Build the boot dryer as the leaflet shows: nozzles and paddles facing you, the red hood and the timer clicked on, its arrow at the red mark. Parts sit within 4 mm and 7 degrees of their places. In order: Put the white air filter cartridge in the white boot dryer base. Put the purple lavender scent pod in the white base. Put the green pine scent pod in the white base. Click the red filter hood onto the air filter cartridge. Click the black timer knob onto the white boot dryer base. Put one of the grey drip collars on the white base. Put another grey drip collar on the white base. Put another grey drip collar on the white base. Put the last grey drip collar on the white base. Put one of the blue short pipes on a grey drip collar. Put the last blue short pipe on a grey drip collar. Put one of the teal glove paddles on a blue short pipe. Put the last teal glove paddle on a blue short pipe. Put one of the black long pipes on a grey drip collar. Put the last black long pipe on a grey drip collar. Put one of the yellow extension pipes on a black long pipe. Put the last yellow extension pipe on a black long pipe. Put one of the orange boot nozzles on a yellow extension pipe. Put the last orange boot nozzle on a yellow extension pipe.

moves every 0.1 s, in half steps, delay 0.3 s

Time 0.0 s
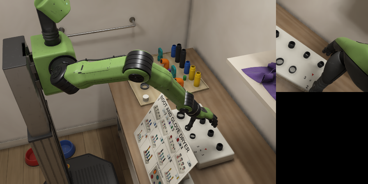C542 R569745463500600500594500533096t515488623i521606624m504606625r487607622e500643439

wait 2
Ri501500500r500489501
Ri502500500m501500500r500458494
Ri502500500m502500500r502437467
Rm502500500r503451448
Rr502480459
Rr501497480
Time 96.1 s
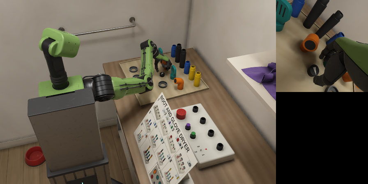C542 R537783619504599488595500532050t515514624i523579625m506579625r490540567e505751543

R500530500t500505500i500495500m500496500
R500524500500498500500t500504500i500495500m500496501
R500518500t500504500i500495500m500496501
Ri500495500m500495500
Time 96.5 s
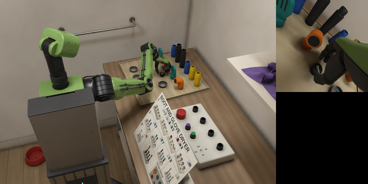C542 R538788618504599488594500533042t515518624i523575626m506576625r490540567e505753543

R500502500t500503500i500495500m500494500
Rt500504500i500495500m500494500
Ri500494500m500495500
R499494498t500501500i500499500m500499500
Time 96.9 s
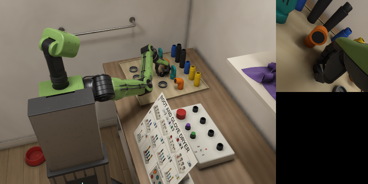C542 R538791619504599488594500533033t515522624i523569626m506571625r490540567e504754542

R500470500500502500500t500506499i500497499m500498499r500500499
R501442502t501512497i499495498m500495498r500500497
R502420503502502499500t501516496i499493498m500493497
R506410505504500499500r500500497
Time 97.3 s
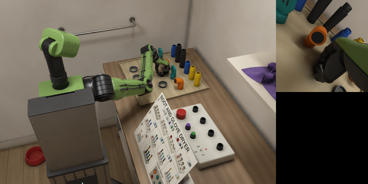C542 R537790618504599488594500533030t515522625i524567626m506567626r490540566e504754542

R521404512509498496500i499492498m500492497r500500497
R536404518516494491500r500500497
R545406521521492487500r500500497
R549408519521492485500
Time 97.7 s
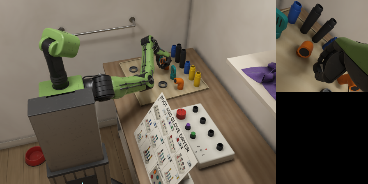C542 R539772620505599491595498532027t515524624i524566625m506566625r490540563e506748545

R552410517523492483500r500501497
R552410514523492481500
R553410511525494479500
R551410509523492478500r500501498
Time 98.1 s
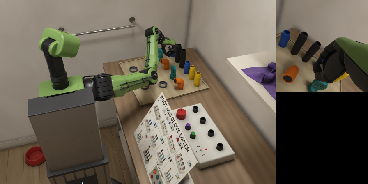C542 R550752625515599506592484536027t515524624i524566625m507566625r490540559e511740545

R552410507522492476500
R550410503522492476500
R547408500523492473500r500501499
R545408497522490472500
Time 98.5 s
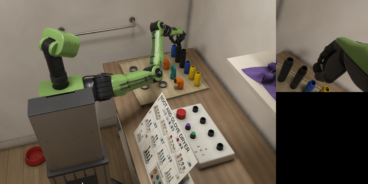C542 R562732628529593524585463537027t515524624i524566625m507566625r490542557e517734543

R539410496520490470500
R535412497520488470500
R528416497518488470500
R522420496515486469500
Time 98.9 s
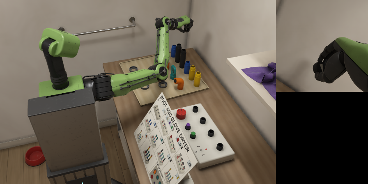C542 R573711628544580541573441535027t515524624i524566625m507566625r490543555e523728538

R513426498515486469500
R506430498514484468500
R496438501511482467500
R488446504508480470500
